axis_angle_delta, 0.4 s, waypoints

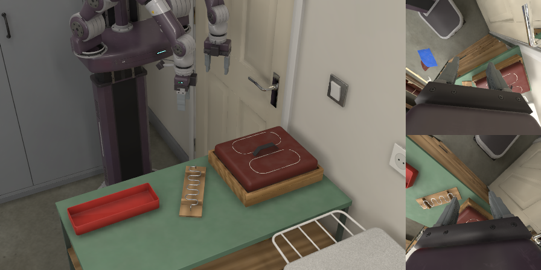R 456 0 229, -1 -1 -100, -75 66 1, 68. L 367 201 264, 0 1 -100, 74 67 0, 63. Base. Camera 1884 -803 1257, -69 43 -58, 52 85 1

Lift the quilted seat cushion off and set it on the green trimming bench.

right position: 4.7 3.0 -6.1; rotation: 0.02 -0.01 1.00 19.7; gripper: 6.5
left position: -1.1 -2.6 -4.2; rotation: -0.03 0.00 -1.00 21.1; gripper: 5.6
